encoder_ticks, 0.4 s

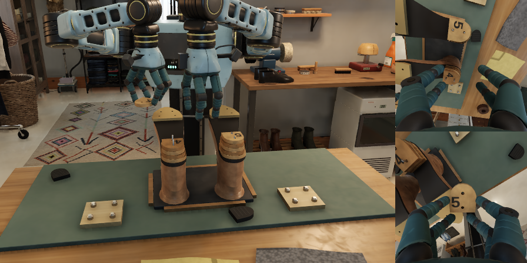R joints 104 28 -84 98 -75 101 4, 439 -69 1126, -1 0 -100, -39 -92 1, 44, tips 19 -27 131, 19 33 131, -19 17 129, -19 -19 129. L joints 104 6 -86 43 -85 104 61, 590 78 1147, 0 0 -100, 92 39 0, 59, tips 18 37 131, 19 -38 131, -19 -38 131, -19 37 131. Torso joints 732. Base. Camera 1315 119 1383, -93 -6 -37, -7 100 0
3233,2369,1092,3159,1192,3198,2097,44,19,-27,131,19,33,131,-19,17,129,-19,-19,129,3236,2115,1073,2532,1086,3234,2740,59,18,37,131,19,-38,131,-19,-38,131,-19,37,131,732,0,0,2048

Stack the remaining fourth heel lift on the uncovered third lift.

3198,2133,1074,2785,1110,3185,1588,29,19,-18,129,19,18,129,-19,17,129,-19,-19,129,3223,2162,1071,2512,1066,3228,2159,59,18,38,131,19,-38,131,-19,-38,131,-19,38,131,732,0,0,2048
